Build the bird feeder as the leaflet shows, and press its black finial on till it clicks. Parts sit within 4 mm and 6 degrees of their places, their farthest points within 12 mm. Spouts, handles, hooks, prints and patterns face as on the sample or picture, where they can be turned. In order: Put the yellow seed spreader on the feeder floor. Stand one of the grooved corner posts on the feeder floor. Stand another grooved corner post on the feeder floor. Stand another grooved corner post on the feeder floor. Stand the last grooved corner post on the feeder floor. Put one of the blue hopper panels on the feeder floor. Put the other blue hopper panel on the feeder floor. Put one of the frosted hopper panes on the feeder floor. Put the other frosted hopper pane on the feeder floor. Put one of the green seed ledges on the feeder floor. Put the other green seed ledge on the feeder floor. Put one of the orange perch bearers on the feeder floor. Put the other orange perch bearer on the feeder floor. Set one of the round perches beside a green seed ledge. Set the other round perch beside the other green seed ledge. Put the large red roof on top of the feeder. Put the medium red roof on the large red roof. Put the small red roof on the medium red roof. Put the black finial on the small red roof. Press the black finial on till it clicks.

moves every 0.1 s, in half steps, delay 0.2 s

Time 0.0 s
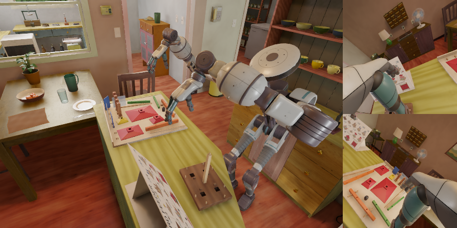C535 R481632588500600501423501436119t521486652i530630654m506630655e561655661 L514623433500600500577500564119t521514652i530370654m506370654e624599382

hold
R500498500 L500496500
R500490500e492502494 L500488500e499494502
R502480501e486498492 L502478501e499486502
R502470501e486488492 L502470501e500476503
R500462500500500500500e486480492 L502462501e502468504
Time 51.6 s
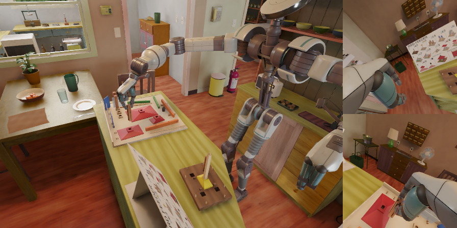C535 R442659498508599486421497439005t521539653i524573655m509555580e514600622 L602616338500600500577500563015t521467653i523417655m508446593e731581389

R570500415500476500500e490506453
R569496417498476499500e491504448
R569498417500476497500t504525492i504477491m500500499e492506444
R569500417501476498500e491508441
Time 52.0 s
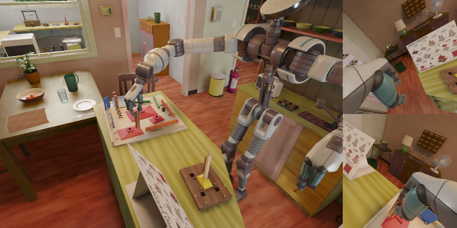C535 R457659479510599487433497425005t521539653i524573655m509555580e512601612 L602616338500600500577500563015t521467653i523417655m508446593e731581389

R569500414500476500500e494506438
R569500414500476500500e495506436
R568496416498474499500e497506433
R569502417498474499500e500508430
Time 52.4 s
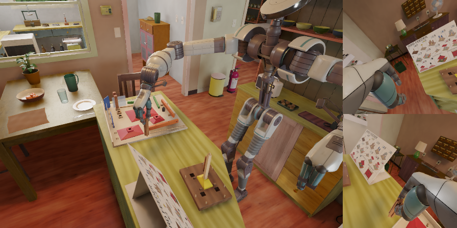C535 R472659461512599490448498415005t521539653i524573655m509555579e510602598 L602615338500600500577500563015t521467653i523417655m508446593e731581389

R569498414500476500500e502506427
R570498415500476500500e504506424
R570500415500476500500e507508423
R568496416500476500500e510506420
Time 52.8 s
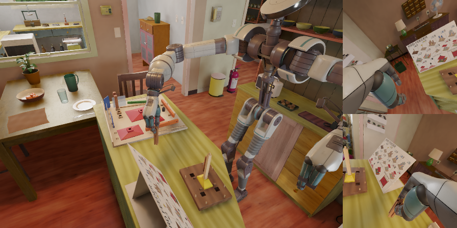C535 R488659442515599493465498406005t521539653i524573655m509555579e510603582 L602616338500600500577500563015t521467653i523417655m508446593e731581389

R570498415498476499500t505525491e514506418
R569500414498476499500e518506416
R568498416499476502500
R569500417499476502500
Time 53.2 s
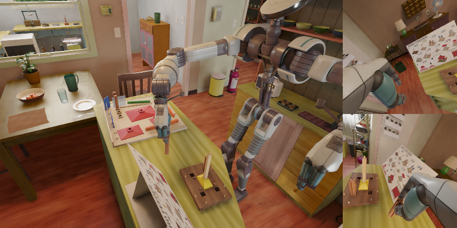C535 R502659423516599495483498401005t521539653i524573655m509555579e513604563 L602616338500600500577500563015t521467653i523417655m508446593e731581389

R570498415500476500500
R569498414500476500500e539500404
R570498415500476500500e543498405
R570498415497478500500e547500403
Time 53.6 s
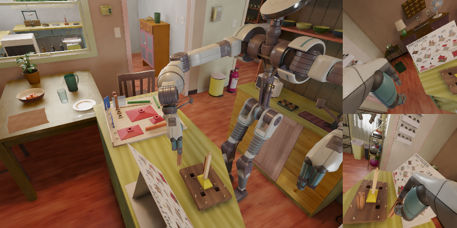C535 R517659405517599499502499400004t522539653i524573655m509555579e520606543 L602616338500600500577500563015t521467653i523417655m508446593e731581389

R570502415500476500500e557498400
R566502417500476500500e560480400
R557520430499482502500e558486416
R541538451499488502500
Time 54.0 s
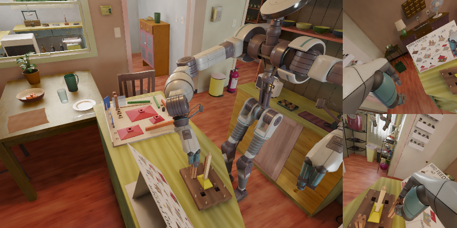C535 R532659387517598502520498402004t522540653i524573655m509555579e532604521 L602616338500600500577500563015t521467653i523417655m508446593e731581389

R521546476499492502500
R505540494
R497520500
R499504502
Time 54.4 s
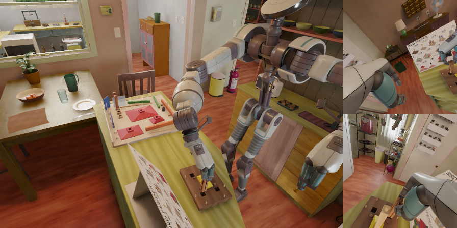C535 R538667380516599503527499404004t522540653i524573655m509555579e541607512 L602616337500600500577500563015t521467653i523417655m508446593e731581389

hold
hold
hold
hold
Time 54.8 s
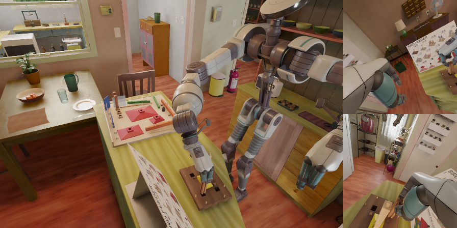C535 R538668380516599503527498404004t522540653i524573655m509555579e540608512 L602616338500600500577500563015t521467653i523417655m508446593e731581389

Rm499496500
hold
R500500500m499496501
Rm500498501
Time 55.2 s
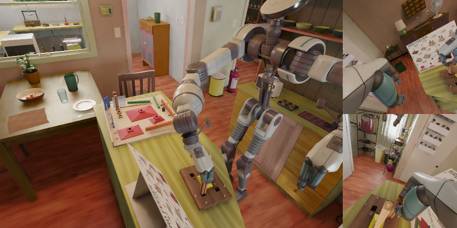C535 R538668380516599503527498404003t522540653i524573655m508552579e540608512 L602616338500600500577500563015t521467653i523417655m508446593e731581389

hold
hold
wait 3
R500502500500502500500
R501502498498504499500
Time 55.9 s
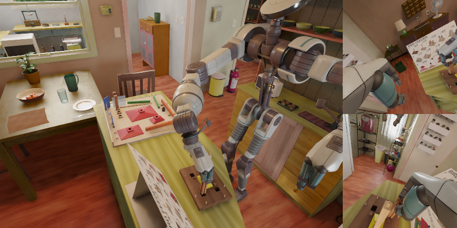C535 R538668380516599503527498404002t522540653i524573655m508550580e540608512 L602616338500600500577500563015t521467653i523417655m508446593e731581389

R502504497497506498500
R501508498497506498500
R503510500498504499500
R500510500
